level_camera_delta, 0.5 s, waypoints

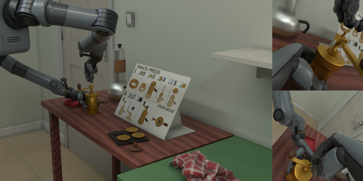R -237 432 1793, 1 100 0, -41 0 91, 15, tips 16 30 123, 25 60 124, 6 62 125, -14 43 56. L -236 574 1796, 54 47 -70, -79 0 -62, 50, tips 17 -13 124, 26 -79 125, 6 -80 124, -13 -42 57. Base. Camera 616, 0 27 96, 100 0 0

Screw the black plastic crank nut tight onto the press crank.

R500514498503500497485t502509498i500496499m500493497r500500500 L500500500500500500485t504457487i498523495m500523493r500501500 B500500500
